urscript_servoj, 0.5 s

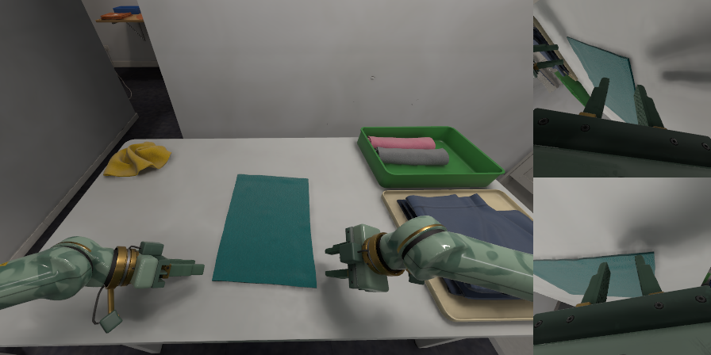R joints 53 60 -67 138 72 -77 10, 389 -148 53, 27 40 -88, -96 13 -23, 37. L joints 47 75 -70 133 84 -31 33, 378 161 56, 25 -72 -64, 45 67 -59, 37. Torso joints 236. Base. Head 0 45. Camera 192 0 522, 71 0 -71, 0 -100 0
servoj([0.9283, 1.0478, -1.1682, 2.4124, 1.2649, -1.3445, 0.1830]) # right
rq_move(169) # right
servoj([0.8215, 1.3102, -1.2234, 2.3157, 1.4610, -0.5340, 0.5758]) # left
rq_move(168) # left
set_torso([0.236])
set_base([0.000, 0.000, 0.0000])
set_head([-0.0016, 0.7862])

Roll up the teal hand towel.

servoj([0.9736, 1.0555, -1.1356, 2.3822, 1.4513, -1.3747, 0.4429]) # right
servoj([0.8679, 1.3105, -1.2127, 2.2970, 1.6467, -0.6127, 0.6543]) # left
set_base([0.000, 0.000, -0.0002])
set_head([0.0000, 0.7864])
